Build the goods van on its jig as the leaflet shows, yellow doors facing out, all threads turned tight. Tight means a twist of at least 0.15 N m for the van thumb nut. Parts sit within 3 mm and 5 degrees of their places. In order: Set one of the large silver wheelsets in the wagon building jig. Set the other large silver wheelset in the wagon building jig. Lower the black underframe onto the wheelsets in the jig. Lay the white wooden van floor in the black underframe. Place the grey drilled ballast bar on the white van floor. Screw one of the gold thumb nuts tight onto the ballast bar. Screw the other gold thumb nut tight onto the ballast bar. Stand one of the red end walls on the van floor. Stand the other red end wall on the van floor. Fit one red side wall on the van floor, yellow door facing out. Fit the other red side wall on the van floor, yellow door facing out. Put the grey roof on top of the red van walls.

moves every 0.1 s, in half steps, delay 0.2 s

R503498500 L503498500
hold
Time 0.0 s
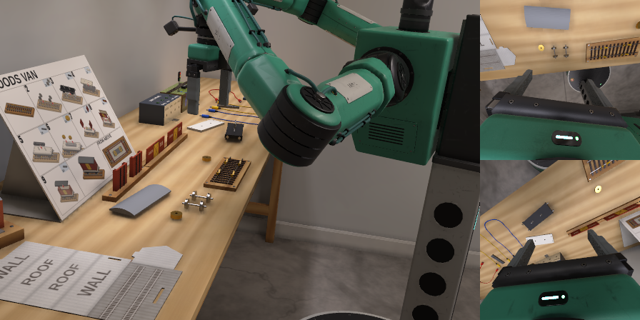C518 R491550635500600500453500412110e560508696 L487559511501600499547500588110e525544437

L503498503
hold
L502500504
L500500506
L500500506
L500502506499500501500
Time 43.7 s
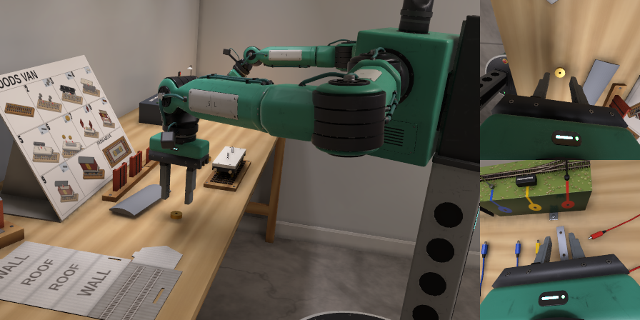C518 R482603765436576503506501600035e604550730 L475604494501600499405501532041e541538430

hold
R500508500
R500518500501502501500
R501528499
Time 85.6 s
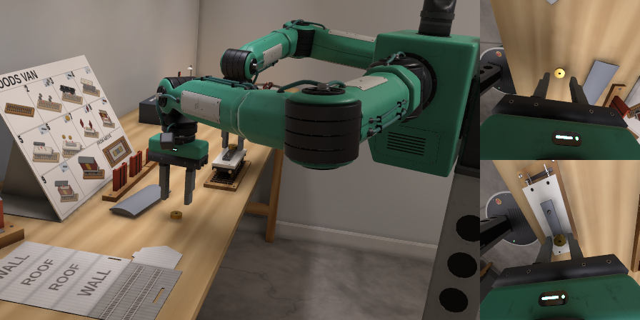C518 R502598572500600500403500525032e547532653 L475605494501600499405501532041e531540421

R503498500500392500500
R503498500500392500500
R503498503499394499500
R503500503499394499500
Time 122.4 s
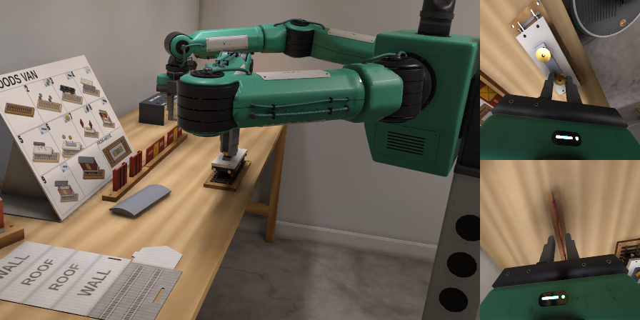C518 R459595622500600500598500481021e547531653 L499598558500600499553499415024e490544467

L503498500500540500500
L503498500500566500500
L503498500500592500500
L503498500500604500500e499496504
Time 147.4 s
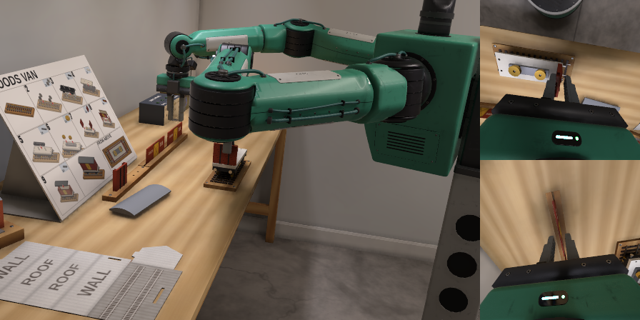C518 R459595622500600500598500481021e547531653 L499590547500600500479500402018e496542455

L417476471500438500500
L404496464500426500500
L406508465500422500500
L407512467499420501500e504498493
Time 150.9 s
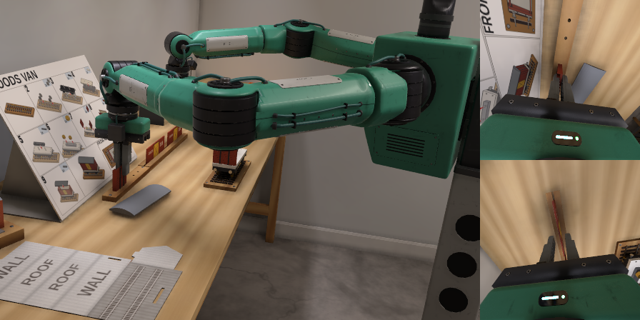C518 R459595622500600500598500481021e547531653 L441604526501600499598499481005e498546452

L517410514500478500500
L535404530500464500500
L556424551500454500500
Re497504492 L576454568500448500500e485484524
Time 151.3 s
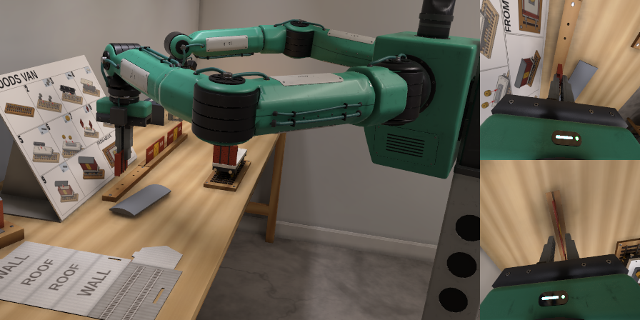C518 R459595622500600500598500481021e547531653 L442592527501600499599499489005e498543452

L587480577500444500500e482488530
L588494579501442499500
L589498580501438499500
L589498580501438499500
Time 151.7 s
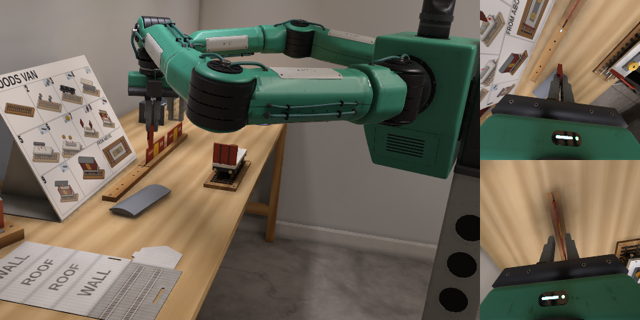C518 R459595622500600500598500481021e547531653 L457581541499600499596501527005e495539457

L589500580500438500500
L589500580500440500500e472492570
L589498580501442499500e473490574
L588500579501444499500e475496578
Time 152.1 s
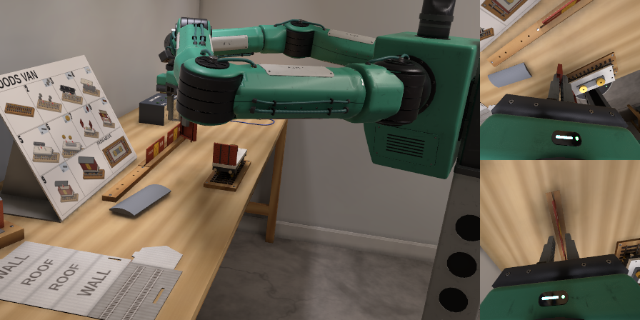C518 R459595622500600500598500481021e547531653 L478581561499600499569502572005e488539471

L585506573499448499500e478498581
L576514568499454499500
L556526551501466499500
L535534530501478499500
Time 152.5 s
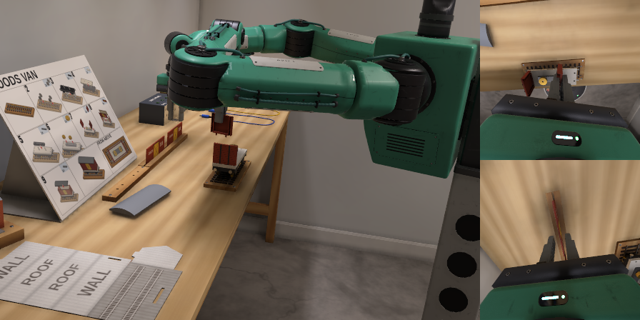C518 R459596622500600500598500481021e547532653 L497583577499600498535502594005e483538489

L517530511500488500500
L507520504
L503512500
L503506500
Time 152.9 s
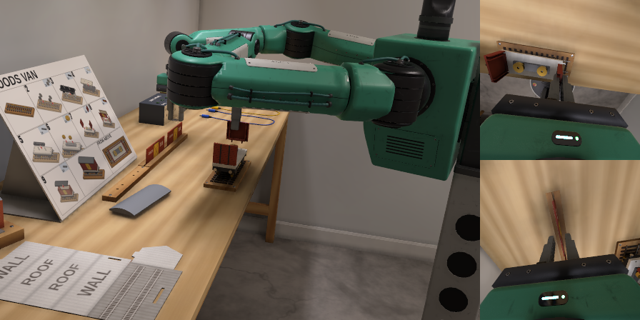C518 R459595622500600500598500481021e547531653 L503589583500600498521502598005e482540494

L503502500
hold
hold
hold
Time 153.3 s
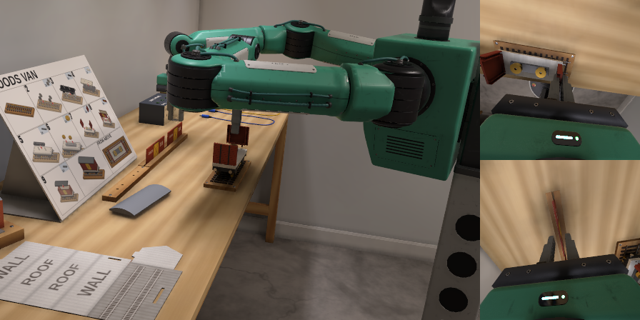C518 R459595622500600500598500481021e547531653 L503591583500600498521502598005e482541494

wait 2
L501498501
L501502501
L501502501500502500500
L501500501
hold
L503500500
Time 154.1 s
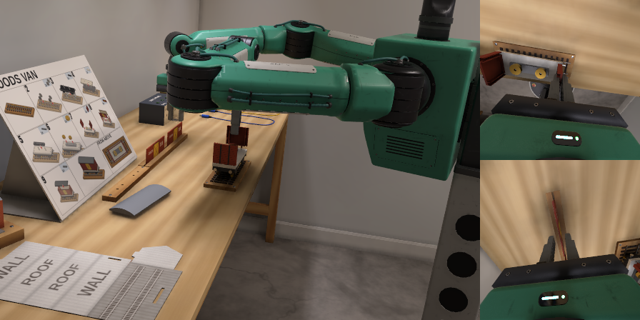C518 R459595622500600500598500481021e547531653 L503591583500600498522502598005e482542494

L503502500
hold
L504500501
L504500501
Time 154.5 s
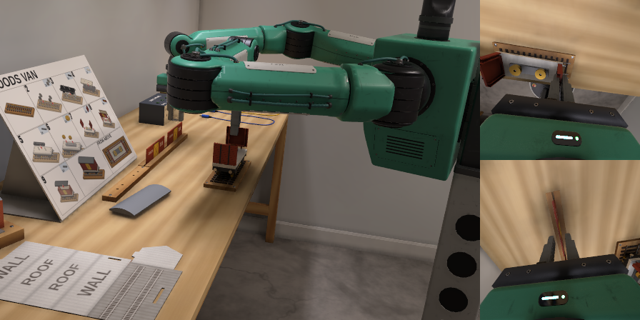C518 R459595622500600500598500481021e547531653 L503592583500600498522502598005e482542494

L503502500
hold
L501500501
L503500503
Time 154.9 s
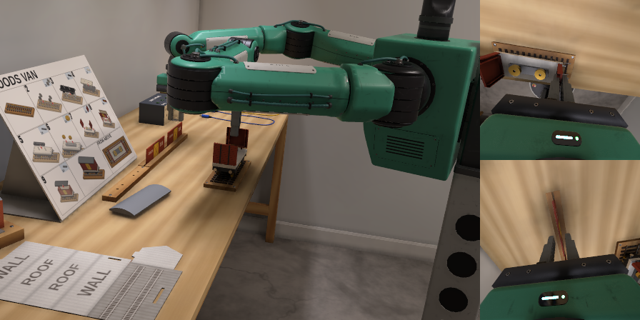C518 R459595622500600500598500481021e547531653 L503593583500600498522502598005e482543494

L504502501
L503504500
hold
L501502501
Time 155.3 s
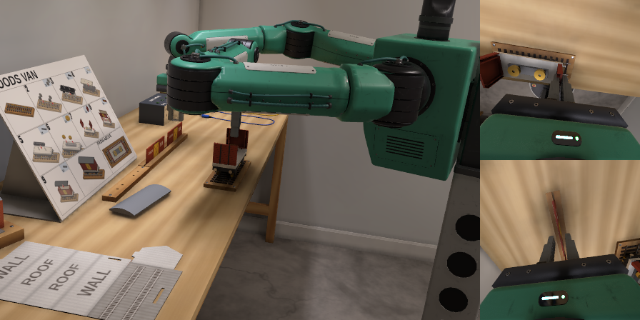C518 R459595622500600500598500481021e547531653 L503593583500600498522502598005e482543494

hold
hold
L503498500
hold
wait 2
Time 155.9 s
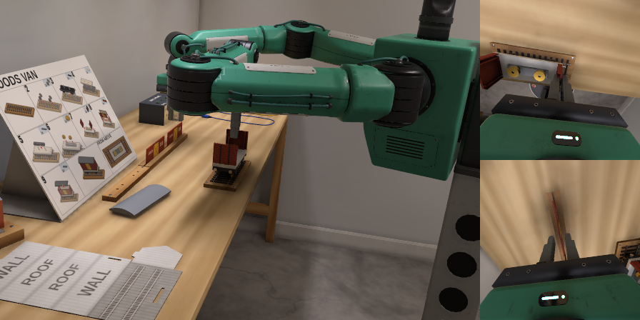C518 R459595622500600500598500481021e547532653 L503594583500600498522502598005e482543494

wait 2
L501498501
L499498501
hold
L501498501500500500513
hold
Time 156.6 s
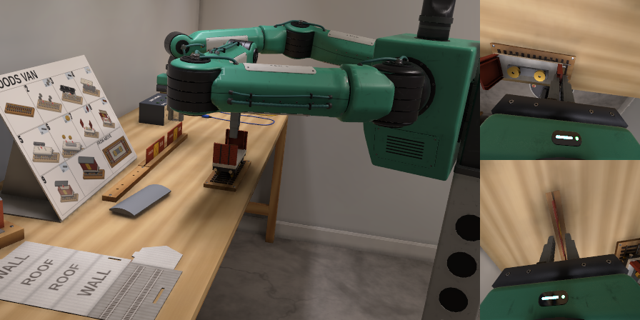C518 R459595622500600500598500481021e547531653 L502594584500600498522502598005e482543494

hold
hold
L503494500
L503472500501502501500
L496450499501510501500
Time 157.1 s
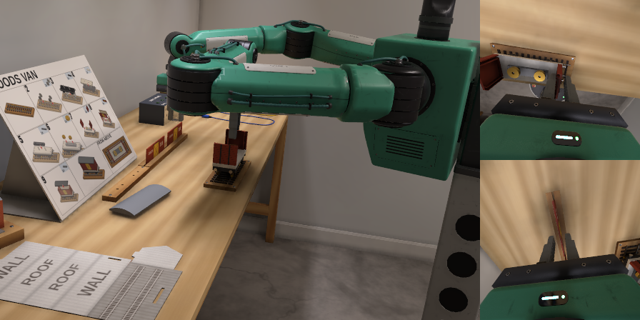C518 R459595622500600500598500481021e547531653 L502594584500600498522502598018e482543494

L459452499500538500500
L421470499500566500500
L405492498500580500500
L405510498501586501500e501508493
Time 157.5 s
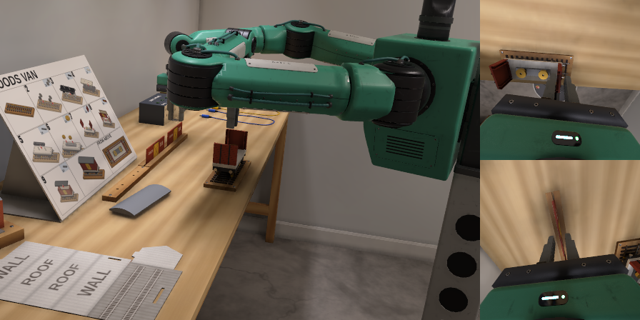C518 R459595622500600500598500481021e547531653 L498586583500600499535501594018e482540493

L409518499501588501500e500508500
L411518498500588503504e499510504
L409520499500586503500e497510511
L409522499500580500500e498510517
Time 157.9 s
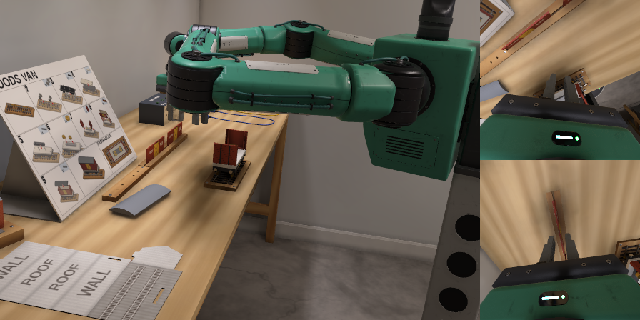C518 R459595622500600500598500481021e547531653 L474588583501600500588500547018e482542490

L422522497500566500500
L438520499500552503500
L460518501500534503500
L482514502500518503500
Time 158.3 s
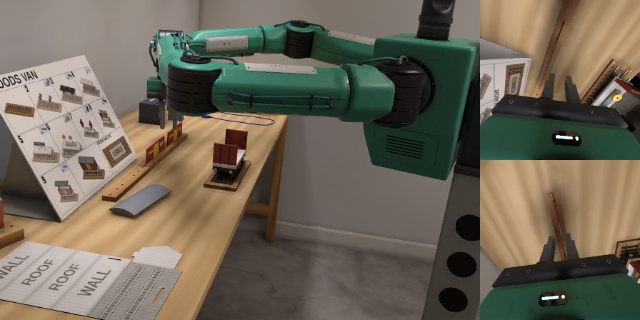C518 R458595622500600500598500481021e547531653 L455593582502600499600498493022e482544493

L494508500
L499504501
hold
hold
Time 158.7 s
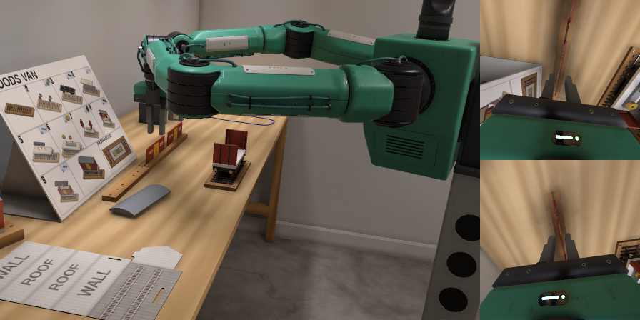C518 R459595622500600500598500481021e547531653 L451596582501600499598499481022e482545494

hold
L503510500e500498506
L503524500499502501500
L503536500
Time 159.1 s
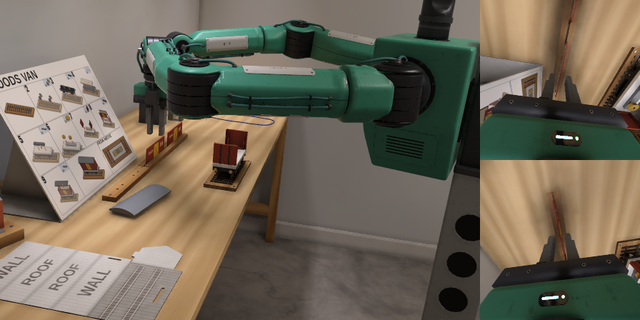C518 R459595622500600500598500481021e547531653 L450597582500600499598499481022e482545494

L503542500
L501532501
L503520500
L503508500
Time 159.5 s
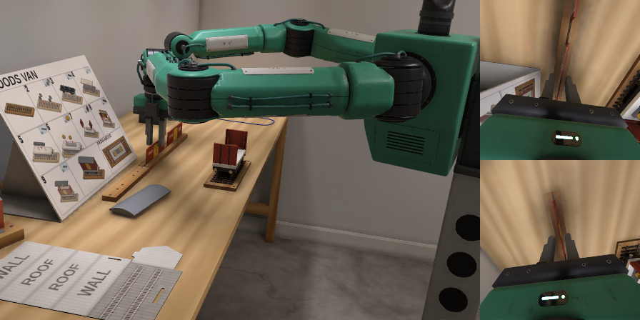C518 R459595622500600500598500481021e547530653 L450605582500600498598500480022e482548494

hold
hold
L503496500500500500479
hold
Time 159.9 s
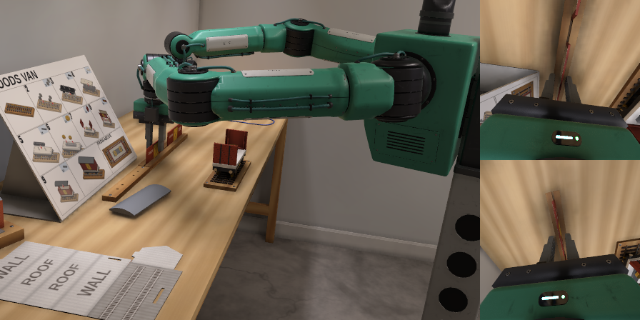C518 R459595622500600500598500481021e547530653 L450607582500600499598500480022e482549494

hold
L501498501
L501498501
hold
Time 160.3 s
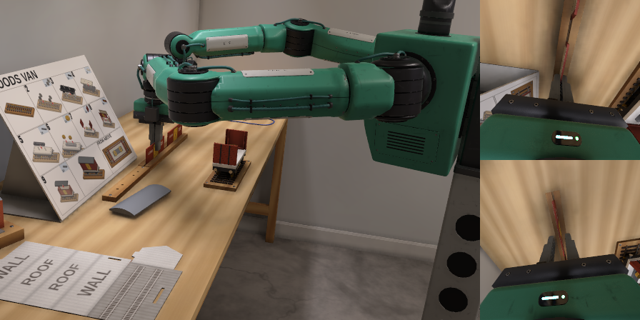C518 R459595622500600500598500481021e547530653 L451607582500600499598499480002e482549494

hold
L501466501
L508436500
L537424491
L569428480e504468467
L590438473e505470463
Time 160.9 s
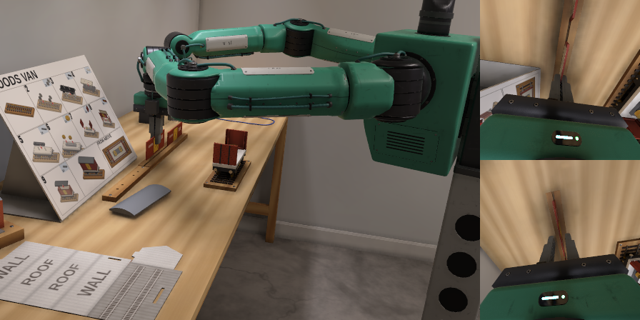C518 R458595622500600500598500481021e547530653 L452598581500600499598500480002e482545492

L598452470
L603460468
L604460469
L604464469
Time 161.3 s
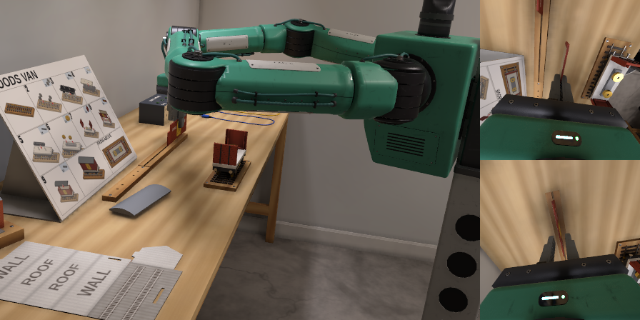C518 R459595622500600500598500481021e547531653 L471586575499600499598501480002e484540483

L605464471e507482476
L600468471
L593478473
L573496479
